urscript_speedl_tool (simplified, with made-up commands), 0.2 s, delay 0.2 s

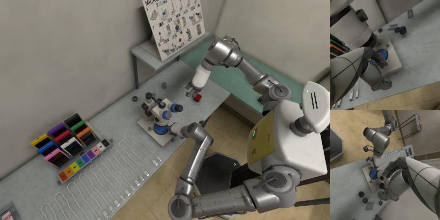R 182 641 567, -23 89 38, -34 29 -89, 54, tips 13 16 134, 25 85 136, 7 85 136, -11 43 71. L 140 934 446, 8 100 4, 81 -4 -58, 51, tips 13 -17 134, 25 -85 136, 7 -85 135, -11 -43 72. Base. Camera 995, 6 83 55, 100 -7 0

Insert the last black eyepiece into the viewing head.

right: speedl(in_tool([-0.029, -0.189, 0.049, -0.18, 0.43, 0.50]), a=5)
right: rq_move(123)
right: set_thumb([0.000, 0.000, 0.000])
right: set_index([0.000, 0.000, 0.000])
right: set_middle([0.000, 0.000, 0.000])
right: set_ring([0.000, 0.000, 0.000])
left: speedl(in_tool([0.199, -0.106, 0.004, 0.17, 0.25, -0.43]), a=5)
left: rq_move(129)
left: set_thumb([0.000, 0.000, 0.000])
left: set_index([0.000, 0.000, 0.000])
left: set_middle([0.000, 0.000, 0.000])
left: set_ring([0.000, 0.000, 0.000])
set_base([0.000, 0.000, 0.00])
